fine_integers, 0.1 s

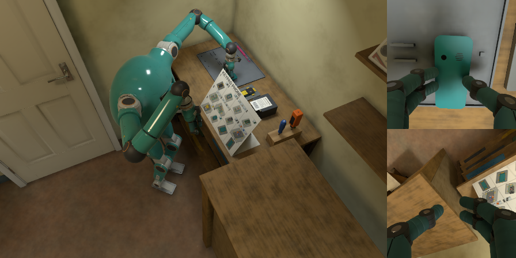R 391 -256 1236, 26 2 -97, -23 97 -4, 22, tips 0 -20 145, 12 19 146, -12 19 147. L 343 461 871, -1 0 -100, 68 -73 -1, 33, tips 0 24 145, 12 -26 146, -12 -26 147. Base. Camera 669 -943 2275, -23 53 -82, 93 35 -3
39115,-25574,123623,-3446,28570,-156,2200,0,-1995,14538,1152,1934,14611,-1151,1896,14651,34282,46115,87077,-29186,-11467,94,3307,0,2399,14537,1152,-2630,14622,-1151,-2607,14660,0,0,0

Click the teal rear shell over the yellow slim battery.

39123,-25569,123612,-3447,28571,-156,2220,0,-1965,14550,1152,1870,14631,-1152,1922,14660,35047,45632,87778,-29191,-11467,101,1819,0,1812,14387,1152,-2450,14565,-1151,-2051,14524,0,-1,0
